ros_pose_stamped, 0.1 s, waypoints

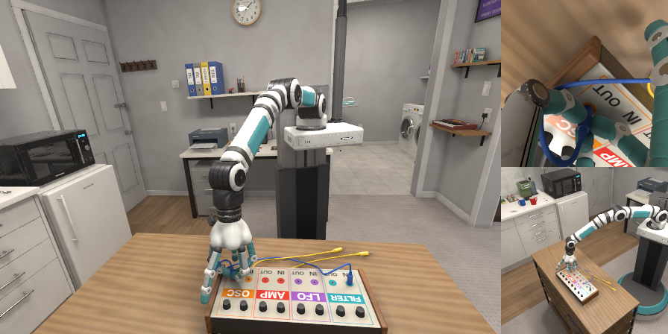R 701 -423 60, 20 -5 -98, 38 92 3, 7, tips 0 -11 132, 89 -29 145, 7 10 132, -7 9 131, -90 -29 145. Base. Camera 1172 -396 505, -94 7 -33, 10 99 -7
pose: {position: {x: 0.7013, y: -0.4235, z: 0.0599}, orientation: {x: 0.196, y: 0.975, z: -0.004, w: 0.104}}
gripper: {position: 0.0069}
thumb: {thumb_x: 0.0000, thumb_y: -0.0106, thumb_z: 0.1322}
index: {index_x: 0.0892, index_y: -0.0290, index_z: 0.1453}
middle: {middle_x: 0.0074, middle_y: 0.0099, middle_z: 0.1320}
ring: {ring_x: -0.0066, ring_y: 0.0092, ring_z: 0.1313}
little: {little_x: -0.0895, little_y: -0.0291, little_z: 0.1451}
base: {forward: 0.0000, left: 0.0000, turn_left: 0.000}

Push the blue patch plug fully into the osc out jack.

pose: {position: {x: 0.7032, y: -0.4225, z: 0.0616}, orientation: {x: 0.199, y: 0.974, z: -0.001, w: 0.107}}
gripper: {position: 0.0000}
thumb: {thumb_x: 0.0000, thumb_y: 0.0102, thumb_z: 0.1124}
index: {index_x: 0.0890, index_y: -0.0290, index_z: 0.1454}
middle: {middle_x: -0.0044, middle_y: -0.0061, middle_z: 0.1153}
ring: {ring_x: 0.0044, ring_y: -0.0067, ring_z: 0.1161}
little: {little_x: -0.0886, little_y: -0.0290, little_z: 0.1456}
base: {forward: -0.0002, left: -0.0003, turn_left: 0.000}
